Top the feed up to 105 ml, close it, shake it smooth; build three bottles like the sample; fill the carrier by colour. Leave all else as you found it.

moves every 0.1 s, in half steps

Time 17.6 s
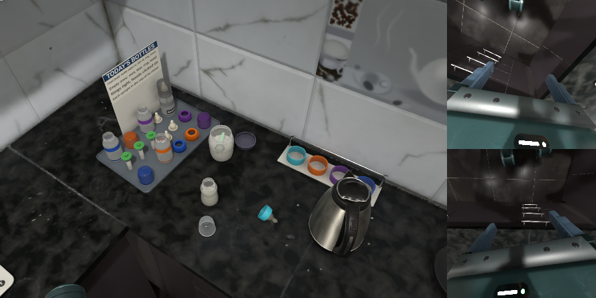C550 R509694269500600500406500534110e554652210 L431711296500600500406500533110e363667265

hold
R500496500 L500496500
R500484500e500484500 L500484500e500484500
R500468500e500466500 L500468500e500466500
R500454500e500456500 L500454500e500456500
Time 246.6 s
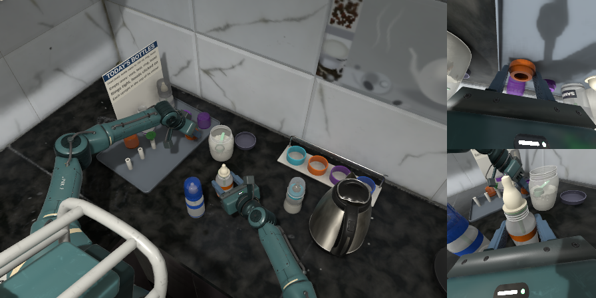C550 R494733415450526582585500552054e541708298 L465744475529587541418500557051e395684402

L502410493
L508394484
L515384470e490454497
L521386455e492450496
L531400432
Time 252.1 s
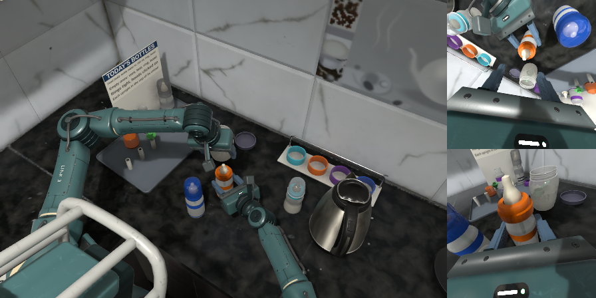C550 R494733415450526582585500552054e540708298 L493697411519594527402515516066e408661401

L504444505474452500500
L507464509479460499500
L509498511483464501500
L507528509484464502500
L504558505481456505500
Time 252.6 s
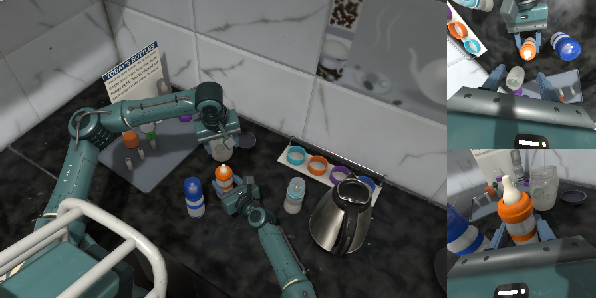C550 R494733415450526582585500552054e540708298 L495695413510598515404513476066e416658400

L501574502478448505500e514526504
L500582500479446506500e514528504
L499582498482450509500e515528503
L499570498486464508500
L499550498492478503500
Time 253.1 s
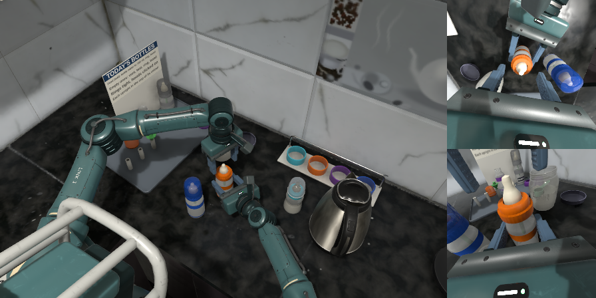C550 R494733415450526582585500552054e541708298 L495715412500600501422501437066e420666401

L499524498497490500500
hold
L500500500500500500500
hold
hold
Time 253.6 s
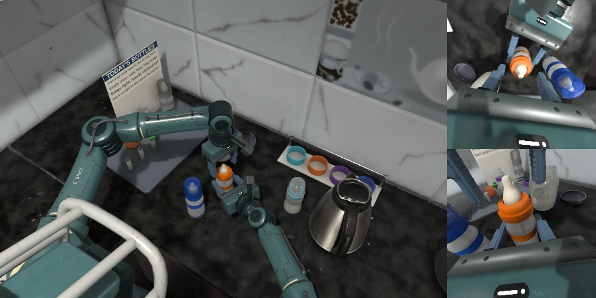C550 R494733415450526582585500552054e541708298 L495717412500600500424500435066e420667401

L501514502
L501528502
L501534502
L501530502
L500518500
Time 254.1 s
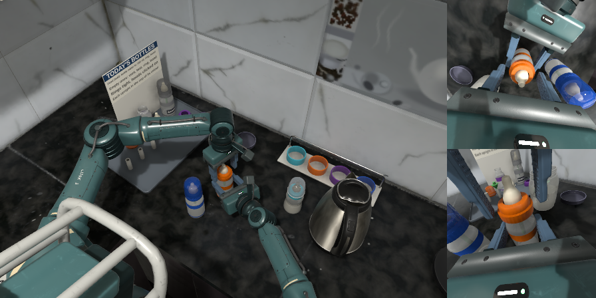C550 R494733415450526582585500552054e541708298 L495724412500600500424500435066e420670401

hold
L500500500
L500500500500500500492
hold
L500500500500500500492
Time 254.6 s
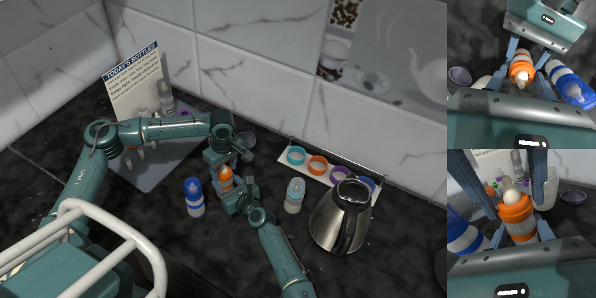C550 R494733415450526582585500552054e541708298 L495724412500600500424500435054e420671401

hold
L500500500500500500492
hold
hold
hold
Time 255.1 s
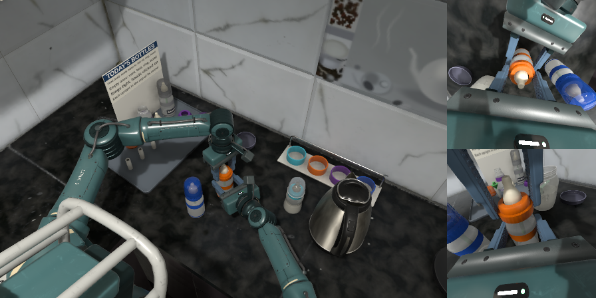C550 R494733415450526582585500552054e541708298 L495724412500600500424500435050e420671401

L500500500500500500492
L500502500500504500500
L500502500500524500500
L500502500500548500500
L500502500500572500500
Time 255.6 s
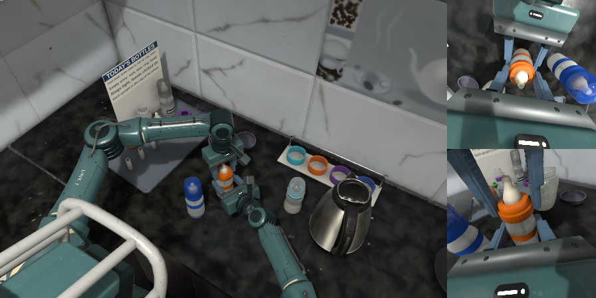C550 R494733415450526583585500552054e541708298 L495724412500600500410500456050e420671402

L500502500500592500500e500500500
L502502499502600499500
L502502499502602499500
L502502499500604500500
L502502499500604500500e500502500
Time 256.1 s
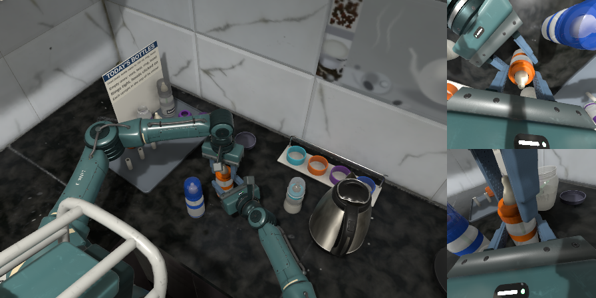C550 R494733415450526583585500552054e540709298 L495724412500600500411500545050e420672402

L502502499500602500500
L502502499500602500500
L502502499500604500500e500504500
L500502500500604500500
L500502500500602500500
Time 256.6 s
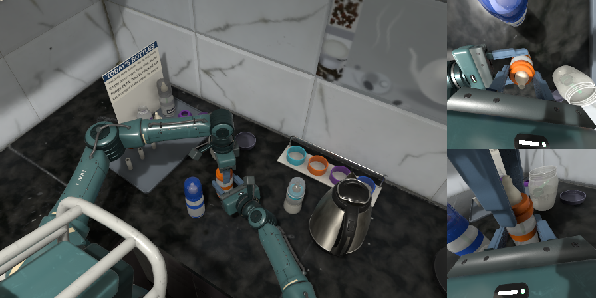C550 R494733415450526583585500552054e540709298 L495724412500600500485500599050e421673402

L500502500500602500500e502498499
L500502500500604500500
L499502498500604500500
L499502498500602500500
L499502498500602500500e500498500
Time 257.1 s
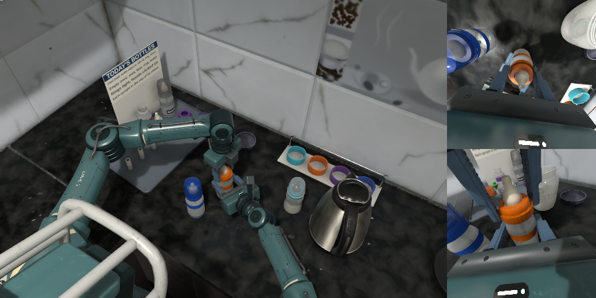C550 R494733415450526582585500552054e541709298 L495724412500600500571500570050e420674402

L500502500500602500500
L500502500500604500500
L500502500500604500500
L500502500500602500500e500500500
L500502500500602500500
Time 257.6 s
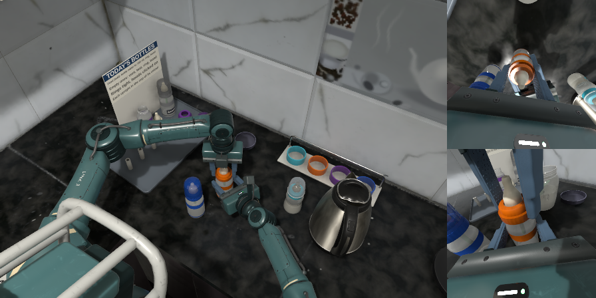C550 R494733415450526582585500552054e541708298 L495724412500600500598500483050e420674402

L500502500500602500500
L500502500500602500500
L500502500500600500500e497498500
L500502500500584500500
L500500500500564500500
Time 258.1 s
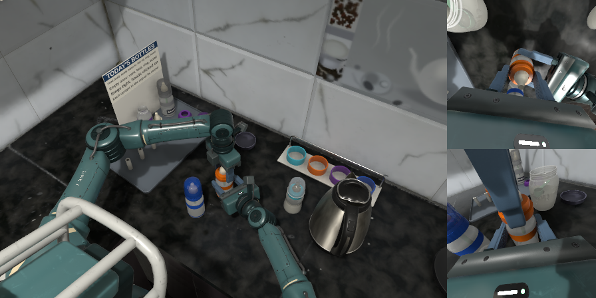C550 R494733415450526582585500552054e540708298 L495725412500600500552500414050e420674402

L500500500500536500500
hold
hold
L500500500500500500516
hold
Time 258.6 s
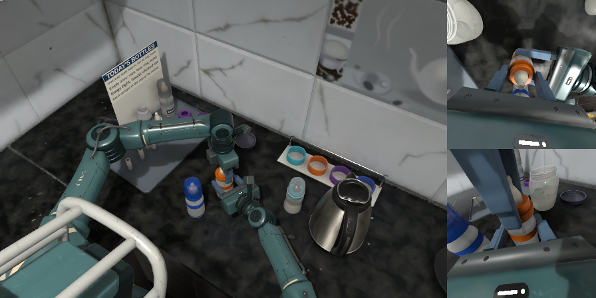C550 R494733415450526582585500552054e540708298 L495725412500600500542500409059e420675402

hold
hold
L500500500500496500500
L500500500500474500500
L500500500500450500500
